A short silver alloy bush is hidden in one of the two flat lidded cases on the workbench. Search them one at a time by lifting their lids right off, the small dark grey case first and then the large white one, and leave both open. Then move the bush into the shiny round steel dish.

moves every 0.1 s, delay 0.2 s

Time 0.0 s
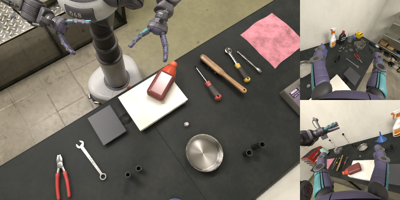C570 R446645350585508448449541424083t500450596i508549597m492549597e361625396 L498634331466518408407480530083t500550596i508451597m492451597e466608396

hold
Lt500502499i500498499m500498499
Lt500509496i500491496m500491496
Lt500517489i500483489m500483489
Lt500520485i500480485m500480485
Lt500515486i500484486m500484486
Li500490491m500490491
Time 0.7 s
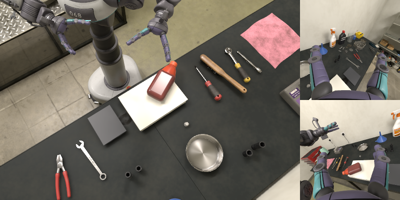C570 R446645350585508448449541424083t500450596i508549597m492549597e361625396 L498634331466518408407480530083t500561590i508440591m492440591e466608396

Lt500504495
hold
hold
hold
L500503499501500502500
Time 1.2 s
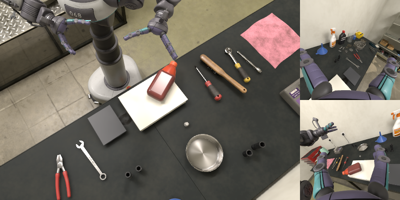C570 R446645350585508448449541424083t500450596i508549597m492549597e361625396 L498634331466518408407480530083t500569583i508427580m492427580e466608396

L500507497503500504500
L500512494505501506500
L499517492506501508500e513498494
L498521491508501511500e517498494
L496525490509502514500e519499491
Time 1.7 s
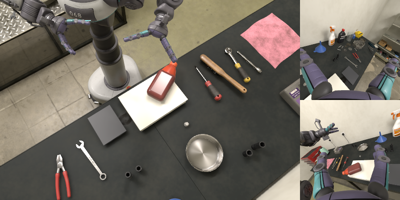C570 R446645350585508448449541424083t500450596i508549597m492549597e361625395 L498637330465520409408474530083t500572580i508427580m492427580e468608394

L493529489511502516500e521501488
L491532489512502518500e524502487
L488534490513503521500e528504486
L484535491514503523500e531506485
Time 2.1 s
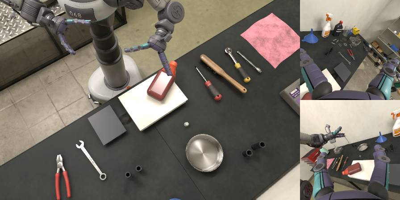C570 R446645350585508448449541424083t500450596i508549597m492549597e361625395 L496648326458524413416453527083t500572579i508427580m492427580e476608390

L480534492516503525500e533508485
L475532493516503526500e535511486
L472528495516504528500e537515487
L470522497515504530500e538518488
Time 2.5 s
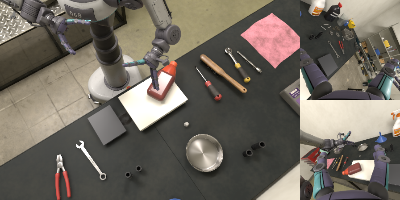C570 R446645350585508448449541424083t500450596i508549597m492549597e361625396 L489663322446526420439423517083t500572579i508427580m492427580e489610384

L468514498515504531500e539521489
L468505498515504532500e540524492
L471496497514503533500e540529495
L475489496512503534500e539533497
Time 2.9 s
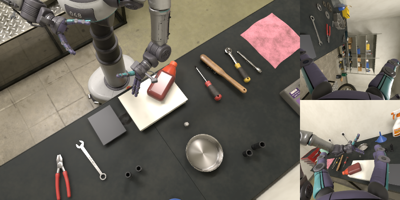C570 R446645350585508448449541424083t500450596i508549597m492549597e361625396 L476672320432516428478402499083t500572579i508427580m492427580e505618379

L481483495512502533500e537537499
L488482492513501529500e535540502
L495486490514500522500e531541505
L500493490513500511500e525539507
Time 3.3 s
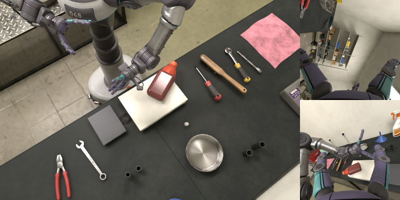C570 R446645350585508448449541424083t500450596i508549597m492549597e361625396 L465668318427494432527406480083t500572579i508427580m492427580e521631377

L501499494510501499500e521536509
L501502501504503487500e516530510
L501502508497507477500e513523512
L502502513491511470500e510519512
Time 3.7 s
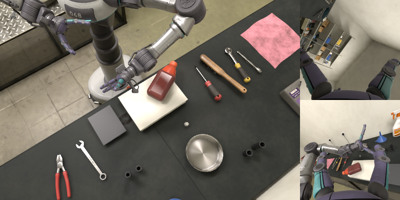C570 R446645350585508448449541424083t500450596i508549597m492549597e361625396 L464665314428493431543417464083t500573579i508427580m492427580e532648380

L506502517487513466500
L512502520485514464500
L517502522484516464500
L522502522484516464500
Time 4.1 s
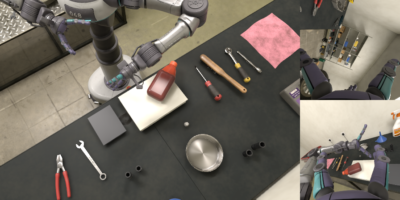C570 R446645350585508448449541424083t500450596i508549597m492549597e361625396 L466666319422517440502405470083t500573579i508427580m492427580e537657385

L527503522484516465500
L531503522486515466500
L534503523488515467500e504509515
Re500498500 L535503524491514468500e505503517
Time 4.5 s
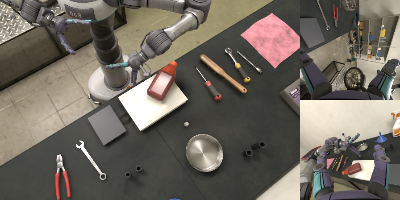C570 R446645350585508448449541424083t500450596i508549597m492549597e361625396 L475668328426545450449414498083t500573579i508427580m492427580e540661392

L536503524493514469500e504501516
Re500500501 L538503526495514469500e504499518
L536499525496512473500e503500516
Re500500501 L531498523498511476500e502499514
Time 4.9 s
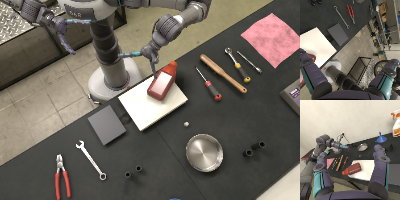C570 R446645350585508448449541424083t500450596i508549597m492549597e362624395 L489670338443569456418447522083t500573579i508427580m492427580e542663399

L529498522499510479500e502499512
L526498521501508482500e501500510
L522497519501507484500e501499509
Re500499500 L518498516502506487500e500498508
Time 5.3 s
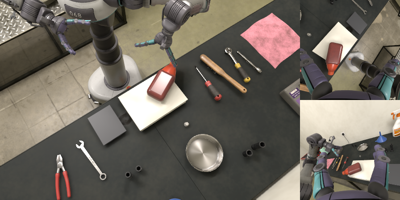C570 R446645350585508448449541424083t500450596i508549597m492549597e362624396 L504670349464585461410480539083t500573579i508427580m492427580e543663406

L514498513502505490500e499499507
L510498510502503493500e499500504
L506498506501502495500e499500503
L503499503e500499502
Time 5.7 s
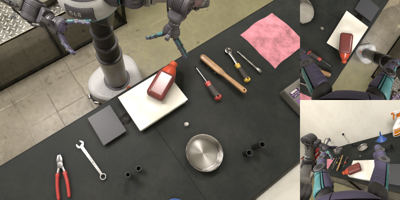C570 R446645350585508448449541424083t500450596i508549597m492549597e362624395 L512669356478591466411496546083t500573579i508427580m492427580e544663409

hold
hold
hold
R499503498503502498500t500503500i500497500m500497500 Lt500497503i500503503m500503503
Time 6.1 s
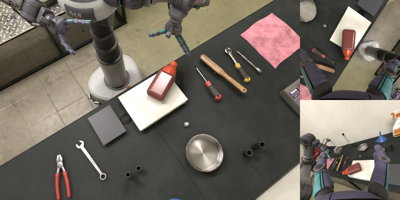C570 R446645350585508448449541424083t500450596i508549597m492549597e362624396 L514669357482593467412500548083t500573579i508427580m492427580e544662410

R497507496506503496500t500507500i500493500m500493500 Lt500494506i500507506m500507506
R496511494508504494500t500510500i500490500m500490500 Lt500491508i500510508m500510508
R495512493509505493500t500511500i500490500m500490500 Lt500492506i500511508m500511508
R495514491510507491500t500509501i500494501m500494501 Li500505504m500505504
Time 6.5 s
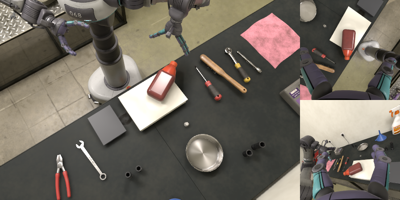C570 R445647349584508446449548428078t500455596i508544597m492544597e362625395 L514669357482593467412500548083t500568584i508432584m492432584e544662410

R494517490512508490500t500496500i500501500m500501500 Li500504503m500504503
R494518489513508490500t500497499i500499499m500499499 Lt500499500i500503502m500503502
R494517489513508490500t500500499i500498499m500498499 Lt500498501i500503502m500503502
R494517489513508489500t500504499 Lt500487507i500511506m500511506
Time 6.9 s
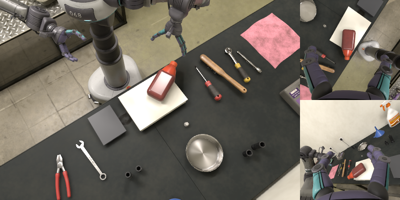C570 R443653345579507439450565443066t500461597i508538598m492538598e361629391 L514669357482593467412500548083t500561589i508439590m492439590e544662410

R494518490513508489500t500513500i500492500m500492500 Lt500498502i500501501m500501501
R493518489513508490500t500527497i500480499m500480499
R493517489514508490500t500499500i500501500m500501500
R494517489514508489500
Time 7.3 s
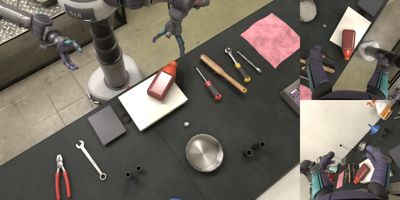C570 R440661340572508431456582463054t500468596i508532597m492532597e361635387 L514669357482593467412500548083t500556592i508445593m492445593e544662410

R494518490513508489500t500486500
R494518489513508490500
R494517489513508490500
R494516489513508490500
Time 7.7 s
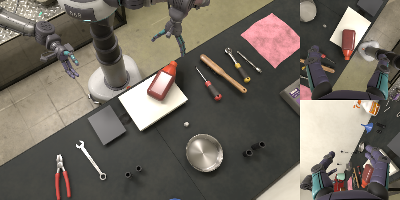C570 R437669335565512425466593485058t500465596i508534597m492534597e360642383 L514669357482593467412500548083t500558591i508442592m492442592e544662410

R494516490512507490500
R494514492511506491500
R495511493509505493500
R497509494507504495500
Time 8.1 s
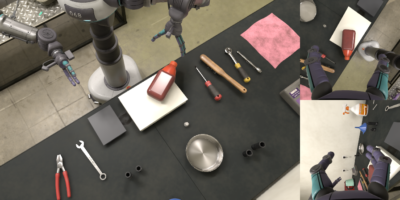C570 R435676330559517421480598506060t500464596i508535597m492535597e360648381 L514669357482593467412500548083t500559591i508442592m492442592e544662410

R498508495505503496500
R498504498503502497500
hold
hold
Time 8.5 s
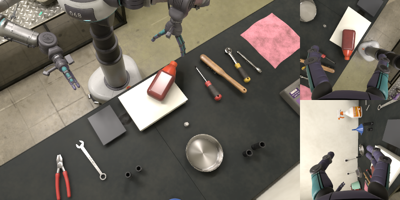C570 R433680328556520419488598517060t500464596i508535597m492535597e360651380 L514669357482593467412500548083t500559591i508442592m492442592e544662410

R500500500
L500500500
R500504500e501503500 L500503500e500504500
R500510500e501509500 L500510500e500510500
R500516500e500516500 L500516500e500517499
R500521500e500522499 L500522500e500521501
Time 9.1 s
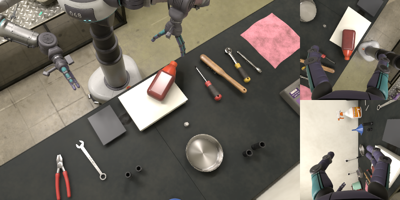C570 R433681328555520419489598517060t500464596i508535597m492535597e360652380 L514669357482593467412500548083t500559591i508442592m492442592e544663410

R500524500e500524499 L500524501e500520503
R500523500e500523499 L500523501e500520503
R500520500e500520500 L500520500e500518501
R500519500e500519500 L500519500e500519499
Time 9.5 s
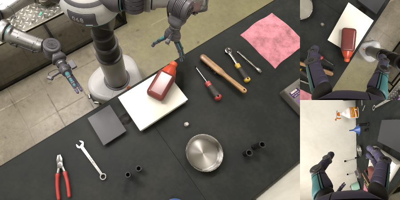C570 R433690328555520419489598517060t500464596i508535597m492535597e360661380 L514678357482593467412500548083t500559591i508442592m492442592e544671411

R500518501e500518500 L500518500e500520498
R500517501e500517500 L500517500e500517499
R500516500e500517500 L500516500e500516500
R500517500e500518500 L500517500e500517500
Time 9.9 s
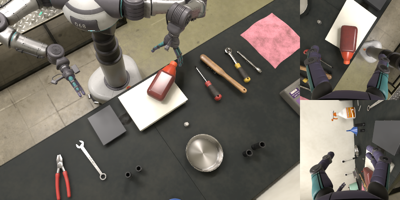C570 R433698328555521419489598517060t500464596i508535597m492535597e360669380 L514687357482593467412500548083t500559591i508442592m492442592e544679411

R500518500e500518500 L500518500e500518500
R500517500e500518500 L500518500e500518499
R500516500e500517500 L500516500e500517499
R499516500e500516500 L500516500e500516500
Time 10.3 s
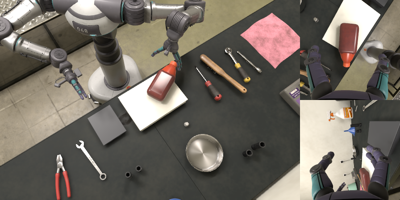C570 R433706328555521419489598517060t500464596i508535597m492535597e360677380 L514694357482593467412500548083t500559591i508442592m492442592e544687411

R499515500e500515501 L500514501e500515500
R500511500e500512502 L500511501e500516495
Re501506501
hold
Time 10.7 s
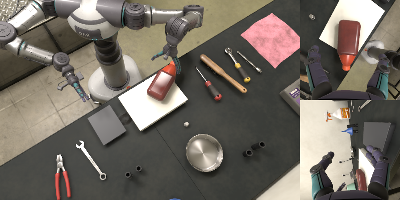C570 R433713328555520419489598517060t500464596i508535597m492535597e360684380 L514701357482593467412500548083t500559591i508442592m492442592e544694411

hold
hold
hold
L500511499
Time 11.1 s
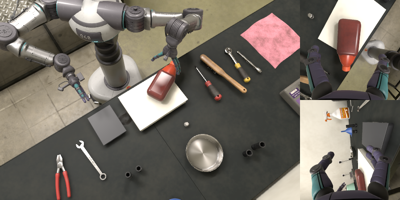C570 R433714328555520419489598517060t500464596i508535597m492535597e360685380 L514702357482593467412500548083t500559591i508442592m492442592e544696410

L501523498
L502532498500501500500
L502535498
L501532499500501499500
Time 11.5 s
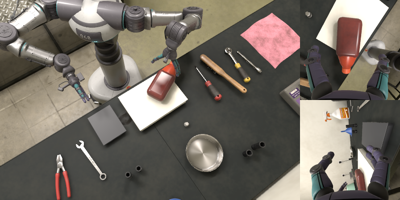C570 R433714328555520419489598517060t500464596i508535597m492535597e360685380 L514707357482593467412500548083t500559591i508442592m492442592e543697413

L501528499
L500522500
L500517500
L500509500
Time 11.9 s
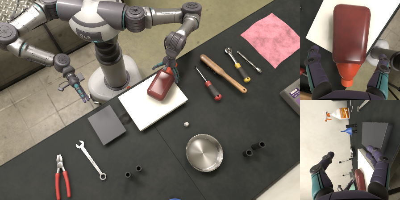C570 R433714328555520419489598517060t500464596i508535597m492535597e360685380 L515721356482593467413500549083t500559591i508442592m492442592e543699419

L500503500
hold
hold
Lt500497502i500504502m500504502
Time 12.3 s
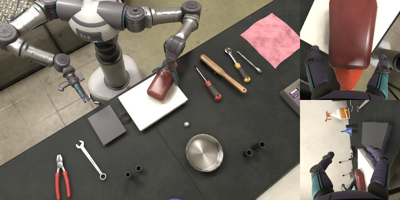C570 R433714328555520419489598517060t500464596i508535597m492535597e360685380 L515725356482593467413501549083t500559591i508442592m492442592e543699420

Lt500494504i500507504m500507504
hold
Lt500494503i500506503m500506503
Lt500494502i500506502m500506502
Lt500495501i500505501m500505501
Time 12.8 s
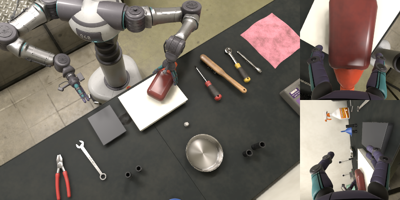C570 R433714328555520419489598517060t500464596i508535597m492535597e360685380 L515725356482593467413500549083t500554594i508448595m492448595e543699420

Li500504501m500504501
Lt500503498i500505500m500501500
Lt500504499i500506500
Lt500491503i500505502m500507502
Lt500471505i500518504m500520504
Lt500455500i500532502m500533502
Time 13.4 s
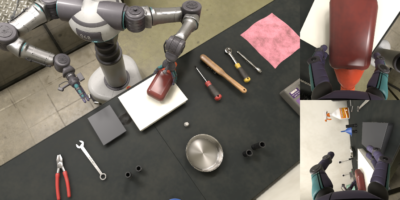C570 R433714328555520419489598517060t500464596i508535597m492535597e360685380 L515725356482593467413501549083t500551595i508455596m492453596e543699420

Lt500453496i500539499m500537499
Lt500455495i500540497m500538498
Lm500538498
Lm500538498
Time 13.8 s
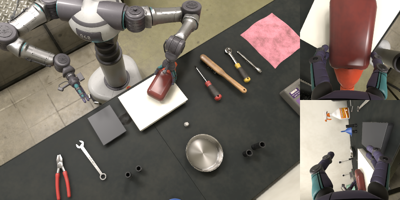C570 R433714328555520419489598517060t500464596i508535597m492535597e360685380 L515725356482593467413501549077t500545597i508456597m492456597e543699420

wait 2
L501489500500499501500
L502480500500497501500
L505481500500493500500
L509487501500490500500
L513494501500486500500
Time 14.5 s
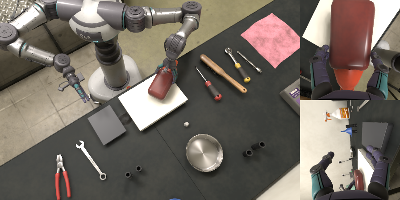C570 R433714328555521419489598517060t500464596i508535597m492535597e360685380 L516721356482593467412500547077t500545597i508457598m492456597e543699419

L515498501500483500500
L515499501500482500500
L515499501500482500500e500496508
L515499501500481500500
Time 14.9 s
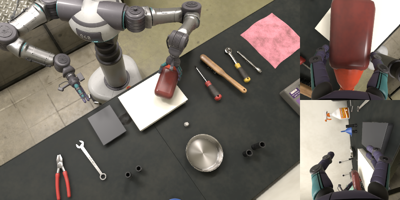C570 R433714328555520419489598517060t500464596i508535597m492535597e360685380 L521718356489593465404500529077t500544597i508457598m492456597e543699420

L515499501500481500500
L515499501499482500500
L516499501499482499500
L515499501500482499500t500457495m500539498
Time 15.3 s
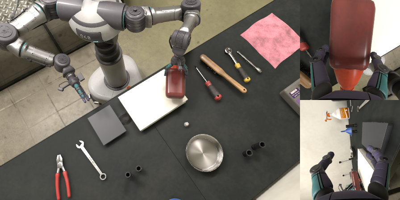C570 R433714328555521419489598517060t500464596i508535597m492535597e360685380 L527718357499593463400500502077t500544597i508457598m492456597e542698423

L515499501500482500500
L515499501500482500500
L515499501500481500500
L515499500499481500500
